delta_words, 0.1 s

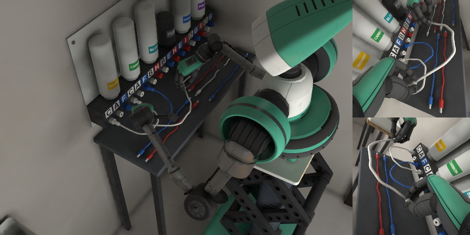R 0 1073 1182, -15 99 4, -93 -13 -36, 6, tips 15 37 124, 24 57 126, 6 58 126, -11 43 55, -22 42 51. L -141 1074 973, -8 99 13, 3 14 -99, 6, tips 15 -36 124, 24 -57 125, 6 -59 124, -10 -43 56, -22 -42 51. Base. Camera 1241, -2 73 68, 100 3 0

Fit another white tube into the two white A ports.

R left 62 near 15 tipnear 1 ccw 15 tipleft 2 close 6t502522491i498490496m499488494r500500500l500500500 L left 38 away 19 tipaway 2 cw 15 tipleft 1 close 6t502481493i498510496m501508496r500500500l501501500 B500500500
